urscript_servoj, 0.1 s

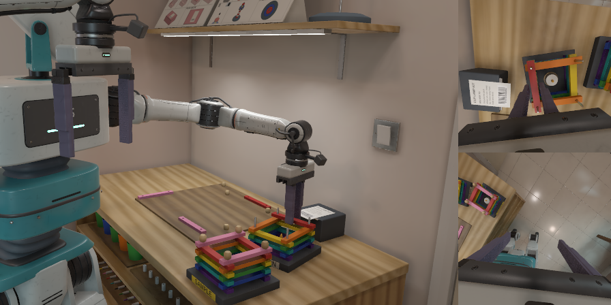R joints 137 31 -100 101 -47 98 -110, 356 -110 405, 0 0 -100, 0 -100 0, 128. L joints 76 64 -79 69 -96 86 -7, 501 506 94, 0 0 -100, -21 -98 0, 27. Torso joints 385. Base. Camera 925 -667 572, -47 85 -23, 87 49 3
servoj([2.3976, 0.5343, -1.7366, 1.7607, -0.8268, 1.7042, -1.9241]) # right
rq_move(0) # right
servoj([1.3195, 1.1100, -1.3728, 1.2014, -1.6681, 1.5067, -0.1306]) # left
rq_move(201) # left
set_torso([0.385])
set_base([0.000, 0.000, 0.0000])

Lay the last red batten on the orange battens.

servoj([1.3420, 1.1154, -1.3647, 1.2106, -1.6683, 1.5372, -0.1279]) # left
